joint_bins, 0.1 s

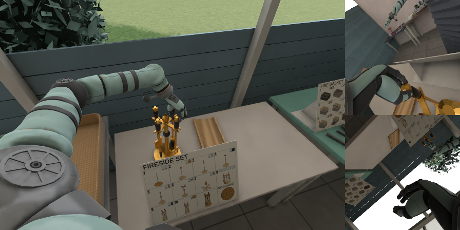R joints -15 65 3 109 -23 13 -12, 460 -438 438, 97 -26 -2, 26 96 -5, 16, tips 13 25 105, 20 54 105, 6 53 105. L joints 52 64 -57 77 137 -75 -49, 492 292 335, 0 0 -100, -17 99 -1, 15, tips 16 -25 104, 20 -53 105, 4 -52 105. Torso joints 411. Base. Head 32 44. Camera 65 44 831, 61 38 -69, 53 -85 0

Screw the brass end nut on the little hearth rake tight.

128 128 128 128 128 128 128 50 128 128 128 128 128 128 128 128 128 128 128 128 128 128 128 128 1 128 128 128 128 128 128 128 128 128 128 128 128 128 128 128
